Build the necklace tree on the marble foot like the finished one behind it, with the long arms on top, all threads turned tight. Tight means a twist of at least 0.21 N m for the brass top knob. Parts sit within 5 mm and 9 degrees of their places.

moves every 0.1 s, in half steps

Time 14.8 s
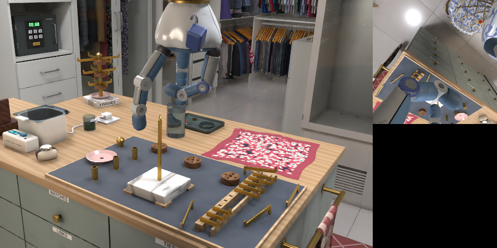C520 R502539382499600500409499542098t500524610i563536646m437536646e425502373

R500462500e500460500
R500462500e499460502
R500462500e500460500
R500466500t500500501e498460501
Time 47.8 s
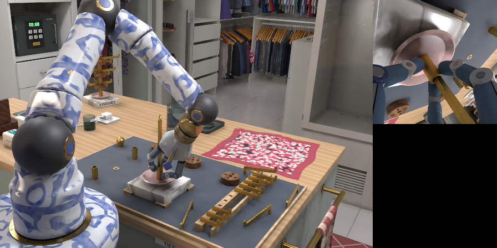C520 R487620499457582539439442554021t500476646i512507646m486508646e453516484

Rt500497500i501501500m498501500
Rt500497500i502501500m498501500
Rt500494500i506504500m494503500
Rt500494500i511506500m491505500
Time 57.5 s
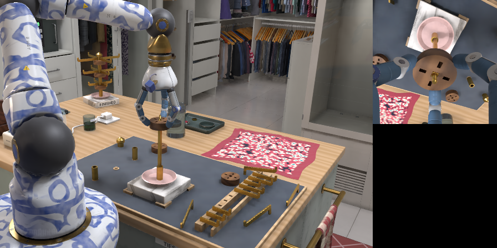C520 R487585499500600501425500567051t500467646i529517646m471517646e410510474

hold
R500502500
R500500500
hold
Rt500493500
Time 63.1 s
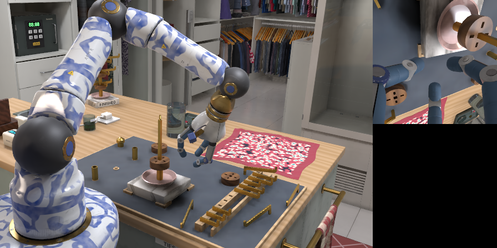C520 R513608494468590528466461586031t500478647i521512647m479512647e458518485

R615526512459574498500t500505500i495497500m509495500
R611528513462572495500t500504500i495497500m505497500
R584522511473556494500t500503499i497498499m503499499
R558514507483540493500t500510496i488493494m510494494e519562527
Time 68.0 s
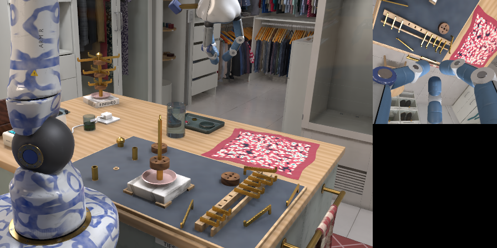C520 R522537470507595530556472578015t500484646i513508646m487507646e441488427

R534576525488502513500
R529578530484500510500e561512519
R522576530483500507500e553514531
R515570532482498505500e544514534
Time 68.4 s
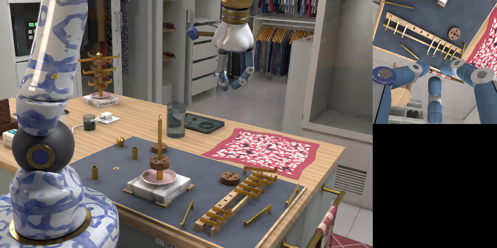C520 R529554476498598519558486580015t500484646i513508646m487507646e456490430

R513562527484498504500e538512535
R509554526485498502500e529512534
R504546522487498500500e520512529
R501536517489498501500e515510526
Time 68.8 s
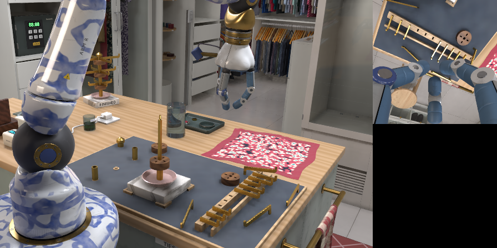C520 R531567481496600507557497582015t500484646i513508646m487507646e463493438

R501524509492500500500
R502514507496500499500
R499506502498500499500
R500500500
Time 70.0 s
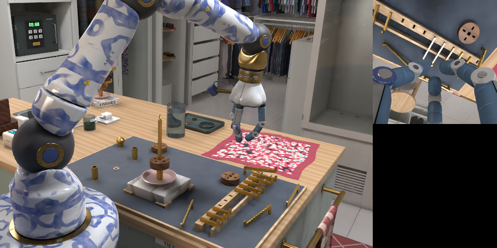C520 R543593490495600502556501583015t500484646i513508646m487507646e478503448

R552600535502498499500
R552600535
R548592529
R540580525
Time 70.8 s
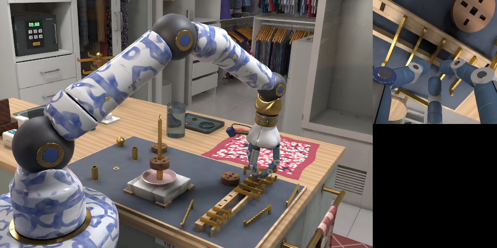C520 R556621499495600503556500583015t500484646i513508646m487507646e496524459

R500500500
hold
R500502500
R499514498
R497526495498500499500
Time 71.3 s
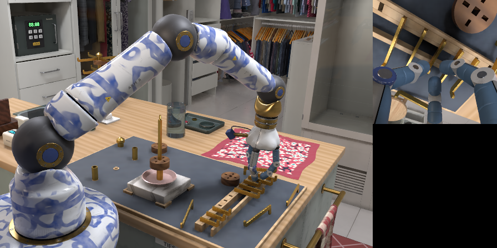C520 R556624498496600503556500583015t500484646i513508646m487507646e496524459

R499530498
R500528500
R500516500
hold
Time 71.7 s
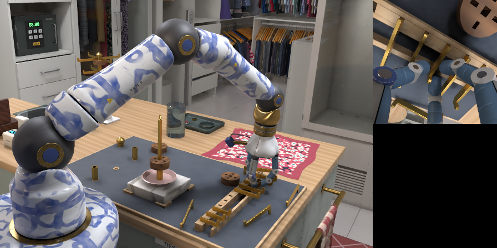C520 R556628498496600502556500583015t500484646i513508646m487507646e497527460

hold
Rt500502500i498499500m502499500
Rt500505500i496498500m504498500
hold
Rt500505500i496498500m504498500
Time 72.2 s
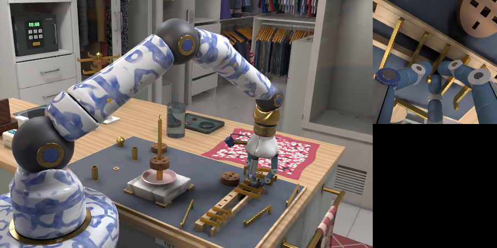C520 R556628498496600502556500583008t500488647i510506647m490506647e497527460

Rt500499500i496497500m504498500
Rt500499500i496497500m499500500
Ri495497500m499500500
Rt500502499i498498499m502498499
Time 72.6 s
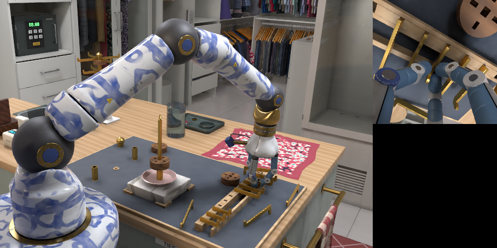C520 R556628498496600502556500583006t500487647i507505648m490506647e497527460

Rt500511495i489493492m513492493
Rt500519490i479487483m523487484
Rt500523486i474484477m527484478
hold
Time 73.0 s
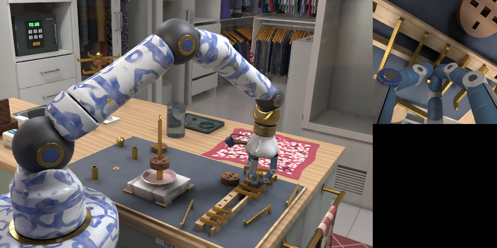C520 R556628498496600502556500583000t500490646i505504646m495504645e497527460

Rt500522486
hold
hold
R500478500
R496456501501498498500
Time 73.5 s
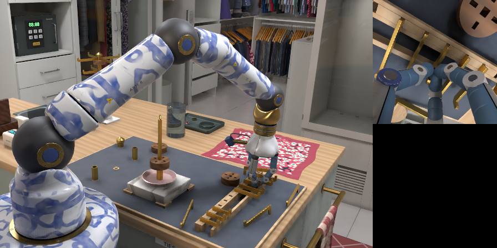C520 R556627498496600502556500583000t500490646i505504646m495504645e497526460

R476444503501484498500
R450444508500466500500
R423452514499446498500
R404460519497430497500
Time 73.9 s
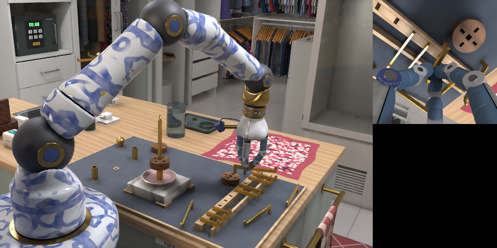C520 R546615500497600502533499594000t500490646i505504646m495504645e489515457

R395462520497424497500
R393464522498424499500
R394466520498424499500
R394466520496424501500
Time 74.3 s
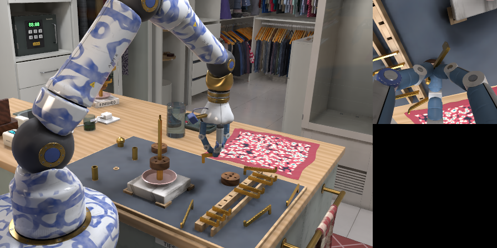C520 R523608504499600500476500597000t500490646i505504646m495504645e476504453

R393466522496422501500
R395470520496424501500
R402480518496432501500
R418490515497444503500
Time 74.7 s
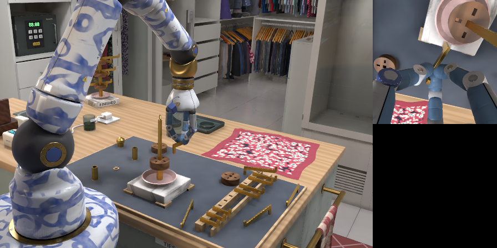C520 R500601508501600496428503569000t500490646i505504646m495504645e465497450

R448506511497464503500
R475518505499482502500
R491516501
hold
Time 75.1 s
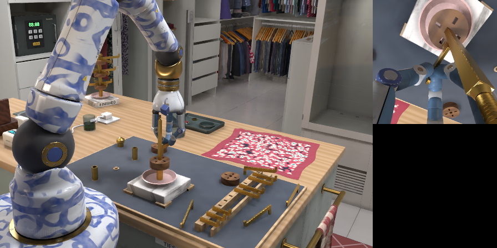C520 R493604510500600496417503555000t500490646i505504646m495504645e464497451

hold
hold
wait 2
R504502499498500501500
R509506499493502502500
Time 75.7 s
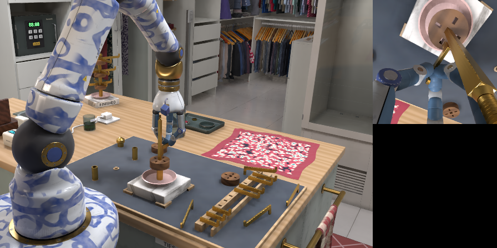C520 R493604510500600495417503555000t500490646i505504646m495504645e464497451

R507508498495502503500
R502510499
R501510498
R500510500
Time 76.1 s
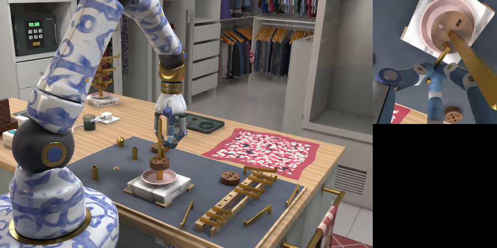C520 R494606509499600493417503556000t500490646i505504646m495504645e466499452

R500510500
R500510500
R500512500
R500510500
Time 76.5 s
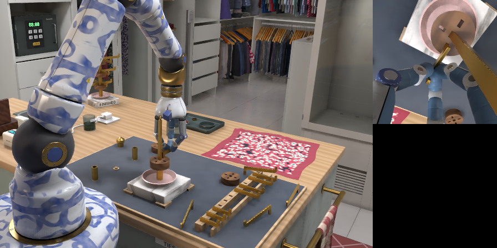C520 R494609509499600493417503556000t500490646i505504646m495504645e467499453

R500508500
R500506500
R500504500
hold
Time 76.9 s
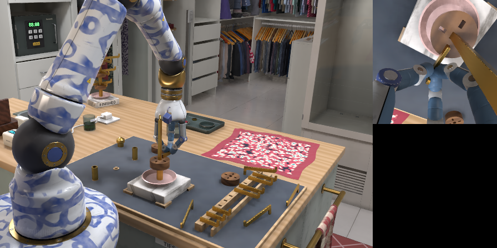C520 R494610509499600493417503556000t500490646i505504646m495504645e468500454

hold
Rt500516491i481488486m519489486
Rt500505498i494496497m506496497
Rt500499500i501500500m499500500
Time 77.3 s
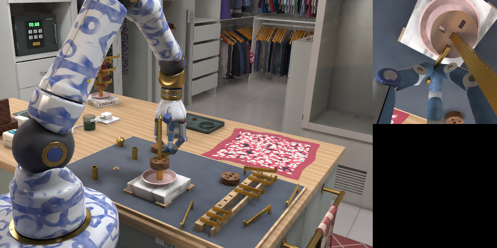C520 R494610509499600493417503556000t500489646i505504646m494504646e468500454

Rt500499500i501501500m499501500
Rt500499499i501501499m499501499
Rt500499499i502501499m499501499
Rt500494500i507503500m494503500
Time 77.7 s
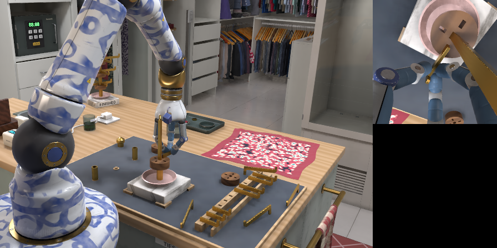C520 R494610509499600493417503556006t500487646i507506646m492506646e468500454

Rt500493500i507503501m493503501
Rt500496500i506503501
Rt500500501
Rt500501500i502501500m498501500
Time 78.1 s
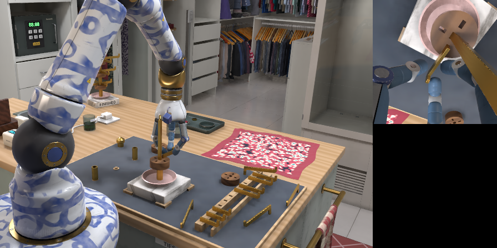C520 R494610509499600493417503556019t500481647i514509647m486508646e468500454

Rt500501500
R500492500i501500500
R501472502
R512456502500506500500
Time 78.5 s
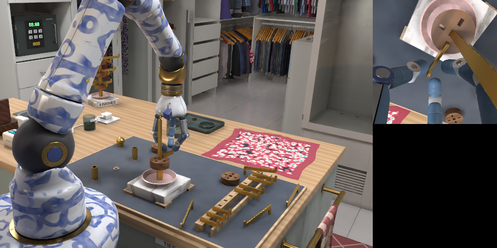C520 R494606510499600493417503556020t500482646i515509647m485509646e467499453

R551462497500528500500
R590478488501552498500
R602500460503570497500
R591516429505578497500
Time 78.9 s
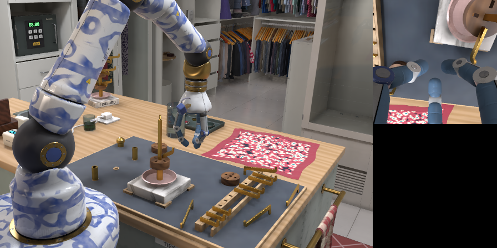C520 R512603504497600495448503585020t500482646i515509647m485509646e470500451

R561524402503578497500
R535530387502572499500
R517532382502568499500
R514532381502566499500
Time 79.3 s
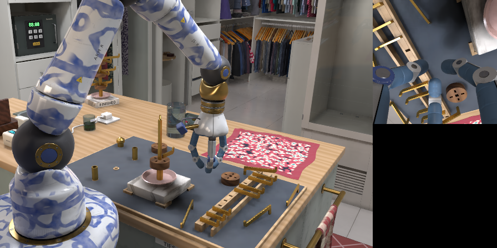C520 R519610479497600499501501600020t500482646i515509647m485509646e470497443

R512532380502566501500
R511532382501564502500
R513530389499560502500
R510528405499550502500
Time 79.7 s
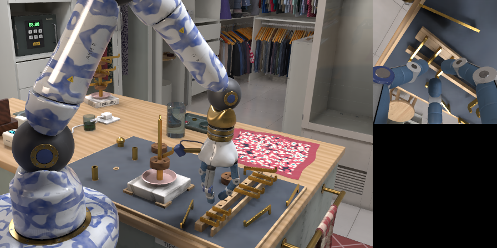C520 R522617454496600502547500588020t500482646i515509647m485509646e470496436

R506528441499532502500
R502528471500516500500
R503516490
R501504498
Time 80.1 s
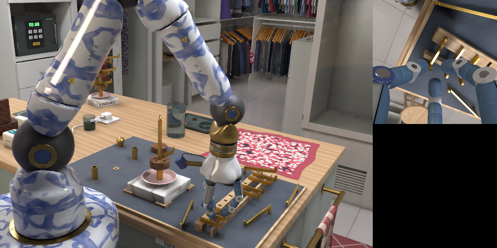C520 R522621448496600503556499583020t500482646i515509647m485509646e473497434

hold
hold
R498514501
R496528501
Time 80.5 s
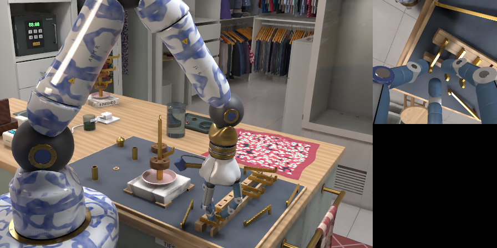C520 R522624448496600503556500583020t500482646i515509647m485509646e474497434

R498532501
R499528502
R499516502
hold
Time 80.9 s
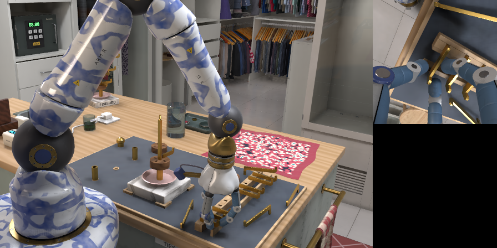C520 R522628449496600503556500583020t500482646i515509647m485509646e478500436

R500500500
hold
Rt500502500i498498500m502499500
Rt500505500i496497500m504498500
hold
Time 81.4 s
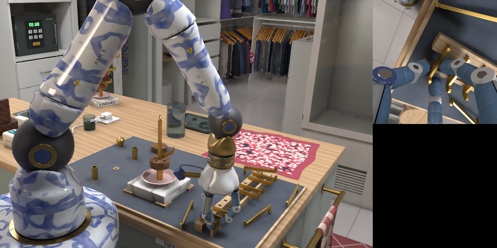C520 R522628448496600503556500583014t500485646i513507647m487508646e478500436

Rt500505500i495498500m504498500
Rt500505500i495498500m504497500
Rt500505500i495497500
Rt500499500i499499500m504497500
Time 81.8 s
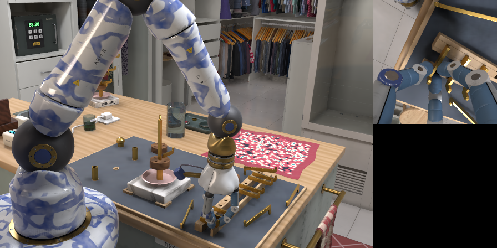C520 R522628448496600503556500583006t500489647i509506648m490506647e478500436

Rm505497499
Rt500499499m505497499
Rt500507497i493495496m505497497
Rt500516492i482489488m513491490
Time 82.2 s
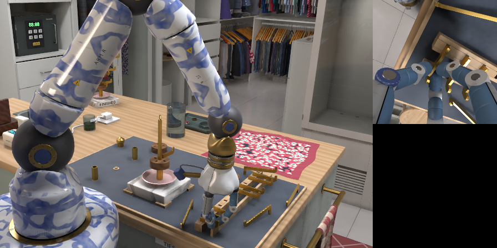C520 R522628448496600503556500583003t500488646i507505646m494504646e478500436

Rt500523487i474484480m522486482
Rt500524485i473484477m524484479
Rt500523486m525485478
Rt500522486i475484478
hold
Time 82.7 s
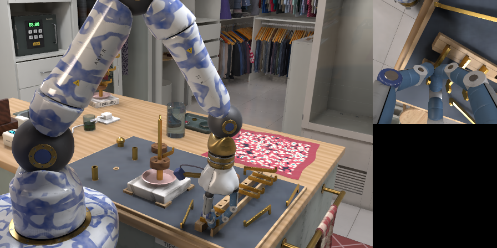C520 R522629448496600503556500583000t500490646i505504645m495504645e478500436

hold
R500478500
R499456504
R488446517m524485479
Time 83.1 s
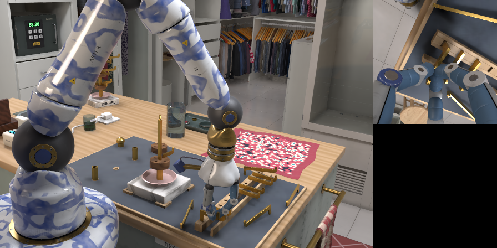C520 R521622449496600503556499583000t500490646i505504645m495504645e474498435

R478444539499500502500
R466450565
R456460583
R450464589499498504500
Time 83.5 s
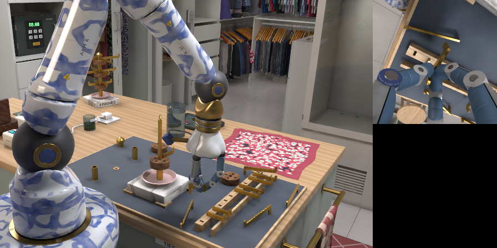C520 R513612464496600502556500583000t500490646i505504645m495504645e464494437

R449464591
R451464592
R452466588501500502500
R457470579
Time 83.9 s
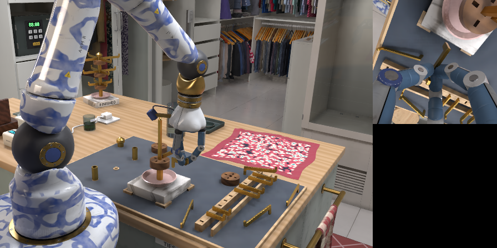C520 R503604484494600502556502583000t500490646i505504645m495504645e458492440

R465476567501498502500
R476494543
R487512521
R495512509
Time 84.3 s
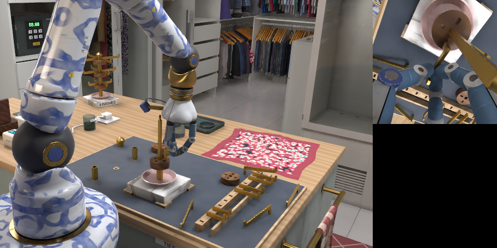C520 R498604492493600502555502584000t500490646i505504645m495504645e457493443

R499504502502500501500
hold
hold
hold
R500500500499500502500
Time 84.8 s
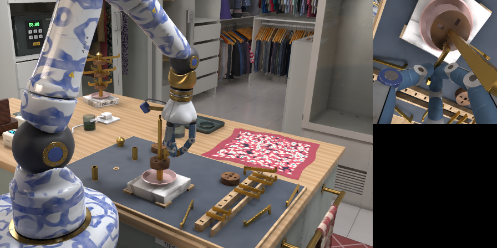C520 R498604492493600502555502584000t500490646i505504645m495504645e458493443

R500502500496500505500
R499506502496500507500
R499508502496500505500
R500510500
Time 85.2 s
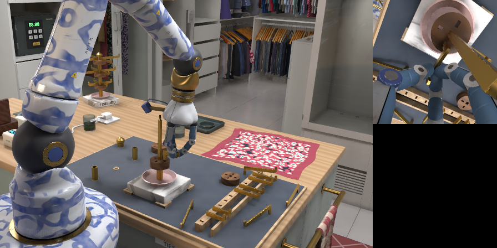C520 R498605492489599500555506584000t500490646i505504645m495504645e460494445

R500510500
R501510498
R501512498
R500512500
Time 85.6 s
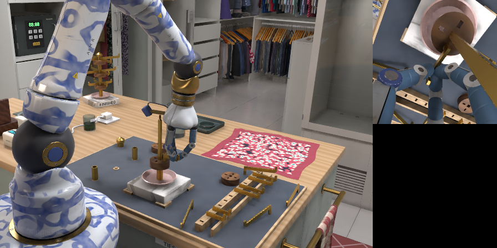C520 R498608492489599500555506584000t500490646i505504645m495504645e461495446

R500510500
R500508500
R498506499
R498504499
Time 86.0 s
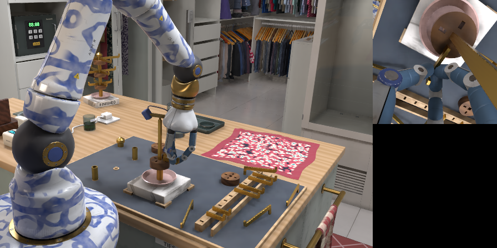C520 R498610492489599500555506583000t500490646i505504645m495504645e462495447

R500502500
hold
hold
Rt500516491i481488486m518489486
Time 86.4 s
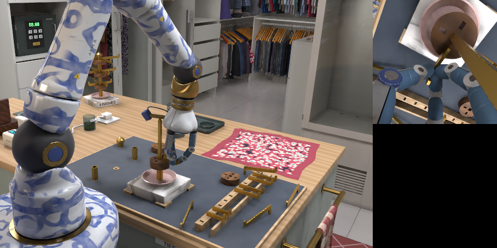C520 R498610492489599500555506583000t500490646i505504645m495504645e462495447

Rt500505498i494496497m506496497
Rt500499500i501500500m499500500
Rt500499500i501500500m499500500
Rt500499499i501501499m499501499
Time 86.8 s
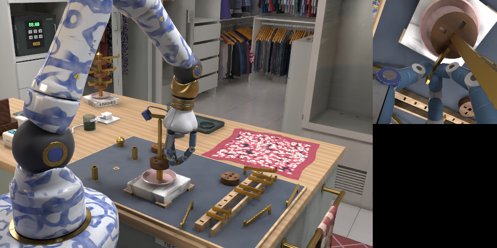C520 R498610492489599500555506583004t500487647i507506646m493505646e462495447

Rt500499499i502501499m499501499
Rt500494500i506503500m494503500
Rt500493500i507503501m493503501
Rt500496500i506502501
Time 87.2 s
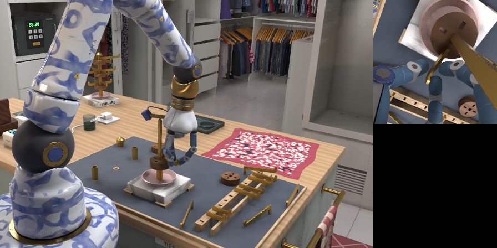C520 R498610492489599500555506583016t500482646i512508646m487508646e462495447

Rm496501501
Rt500501500i502500500m498501500
hold
R501494498
R503474497
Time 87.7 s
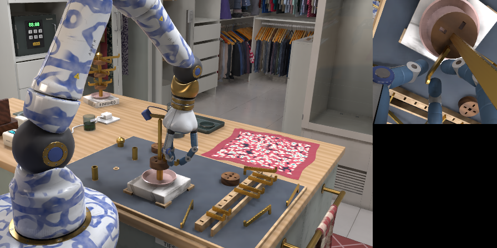C520 R498610492489599500555506584019t500482646i515509646m485509646e462495447

R510456488
R531462459501502498500
R555478431501502496500
R567502412501502496500
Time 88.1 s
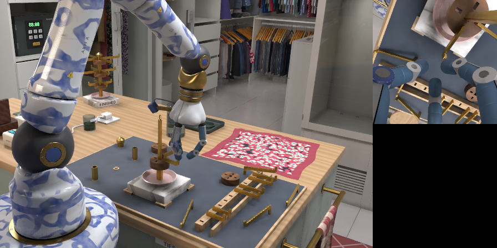C520 R505602484491600501556505583019t500482646i515509646m485509646e459493441

R569522406501500496500
R568540408501500496500
R566552414502502494500
R557558423
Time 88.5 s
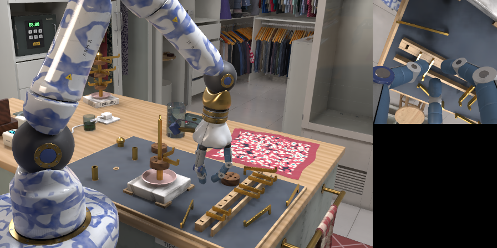C520 R519610464493600503556501583019t500482646i515509646m485509646e467495438

R544558438499500496500
R528550463499500496500
R514536483
R504518495
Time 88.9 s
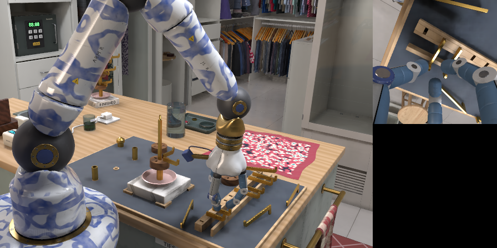C520 R526621455495600503556500583019t500482646i515509646m485509646e476499438

hold
hold
hold
hold
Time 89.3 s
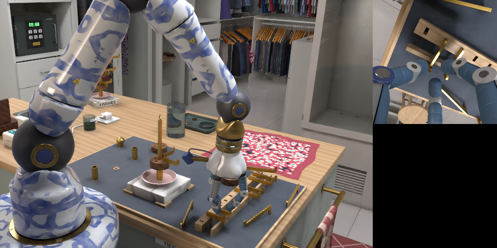C520 R526622455496600503556500583019t500482646i515509646m485509646e476499438

R500514500
R500528500
R500532500
R500526500
